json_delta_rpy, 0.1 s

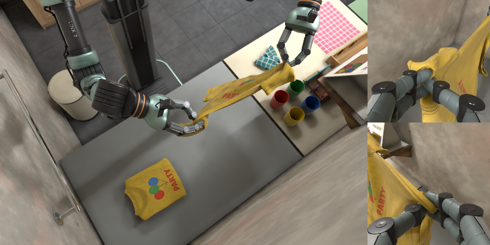R 622 -133 507, 55 67 -50, 77 -64 -1, 0, tips 0 -6 146, 12 3 147, -12 5 148. L 623 191 515, 52 -67 -53, -79 -61 1, 0, tips 0 3 146, 12 -5 147, -12 -6 148. Base. Camera 801 -300 1197, -27 19 -94, 56 83 1

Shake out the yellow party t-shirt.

{"right": {"position": {"x": -6.9, "y": -0.2, "z": -6.4}}, "left": {"position": {"x": -6.7, "y": 0.7, "z": -7.0}}}
